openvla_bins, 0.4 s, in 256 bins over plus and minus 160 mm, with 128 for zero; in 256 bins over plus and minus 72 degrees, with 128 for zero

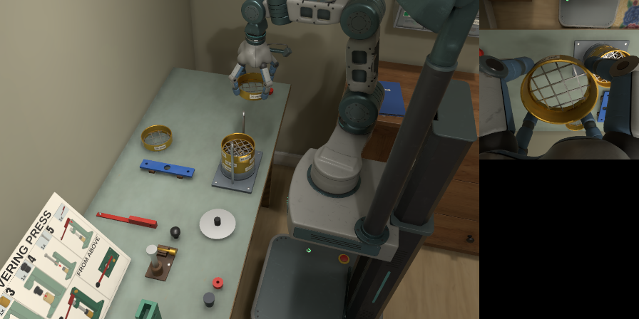R 45 -242 1358, -1 68 73, -85 37 -36, 104, tips 0 -61 157, 61 0 157, 0 62 158, -61 0 157. Base. Camera 1878, 0 -69 -73

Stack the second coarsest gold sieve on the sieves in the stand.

104 177 76 128 128 128 141 128 128 128 128 128 128 128 128 128 128 128 128 128 128 128
